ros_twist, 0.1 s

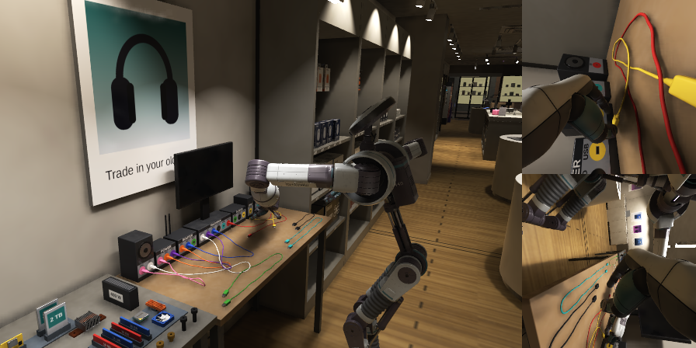R 417 -342 137, 60 44 -66, -50 86 12, 16, tips 21 33 153, 23 84 155, 9 54 92. L 809 -102 29, 73 11 -67, -26 96 -12, 15, tips 21 -34 153, 23 -83 155, 9 -54 93. Base. Camera -318 1760 835, 49 -84 -24, -86 -50 1

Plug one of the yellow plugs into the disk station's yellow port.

right_twist: {linear: {x: 0.000, y: 0.000, z: 0.000}, angular: {x: 0.00, y: 0.00, z: 0.00}}
right_gripper: {position: 0.016}
right_thumb: {thumb_x: 0.000, thumb_y: 0.000, thumb_z: 0.000}
right_index: {index_x: 0.000, index_y: 0.000, index_z: 0.000}
right_middle: {middle_x: 0.000, middle_y: 0.000, middle_z: 0.000}
left_twist: {linear: {x: -0.003, y: 0.000, z: -0.039}, angular: {x: 0.00, y: 0.00, z: 0.00}}
left_gripper: {position: 0.015}
left_thumb: {thumb_x: 0.000, thumb_y: 0.000, thumb_z: 0.000}
left_index: {index_x: 0.000, index_y: 0.000, index_z: 0.000}
left_middle: {middle_x: 0.000, middle_y: 0.000, middle_z: 0.000}
cmd_vel: {linear: {x: 0.000, y: 0.000}, angular: {z: 0.00}}
